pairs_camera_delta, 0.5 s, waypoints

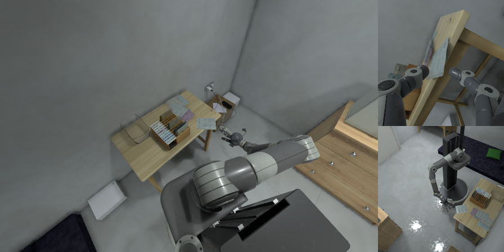R 256 28 1097, -67 -51 53, 36 41 84, 37, tips 0 -35 176, 30 124 157, 0 26 178, -30 124 158. Base. Head -28 55. Camera 932, 0 -57 -82

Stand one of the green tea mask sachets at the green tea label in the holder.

position x=-9 y=+3 z=+17 rotation rx=-6.4 ry=-7.8 rz=+16.2 grip=-7 thumb thumb_x=+0 thumb_y=+4 thumb_z=-1 index index_x=+0 index_y=-4 index_z=+4 middle middle_x=+0 middle_y=-2 middle_z=+0 ring ring_x=+0 ring_y=-2 ring_z=+2 | base forward=+0 left=+0 turn_left=+0.0 | head pan=+0.1 tilt=+0.1
